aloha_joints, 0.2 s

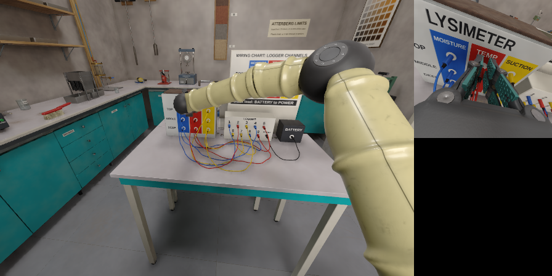R joints 127 1 54 80 57 53 100, 979 171 1054, 93 1 -36, 1 -100 1, 12. Torso joints 442. Base. Camera 140 9 1319, 88 9 -47, 10 -99 0
[2.214, 0.024, 0.938, 1.404, 0.998, 0.930, 1.748, 0.10, 0.442, 0.000, 0.000, 0.000]

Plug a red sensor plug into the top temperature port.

[2.210, 0.023, 0.936, 1.401, 0.981, 0.924, 1.758, 0.06, 0.442, 0.000, 0.000, 0.000]
